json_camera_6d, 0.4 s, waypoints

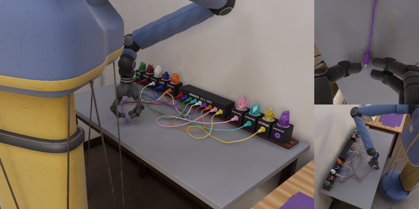R -142 58 1548, -3 90 43, 95 -11 31, 18, tips 0 -21 158, 15 19 160, -15 20 160. Base. Camera 723, 2 -91 -41
{"arm": {"position": [-0.142, 0.058, 1.548], "rotation": [-0.325, -0.415, 0.850, 0.945, -0.113, 0.307], "gripper": 0.018, "thumb": [0.000, -0.021, 0.158], "index": [0.015, 0.019, 0.160], "middle": [-0.015, 0.020, 0.160]}, "base": [0.000, 0.000, 0.000]}

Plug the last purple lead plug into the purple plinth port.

{"arm": {"position": [-0.148, 0.067, 1.573], "rotation": [-0.235, -0.665, 0.709, 0.967, -0.085, 0.241], "gripper": 0.018, "thumb": [0.000, -0.021, 0.159], "index": [0.015, 0.019, 0.160], "middle": [-0.015, 0.019, 0.160]}, "base": [0.000, 0.000, 0.001]}
